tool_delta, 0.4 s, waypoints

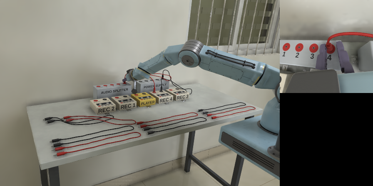R -72 410 1376, -57 50 66, 76 0 65, 20. Base. Camera 519, 2 33 94, 100 -5 0

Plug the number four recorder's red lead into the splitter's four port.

R503500480498497501500 B500500500
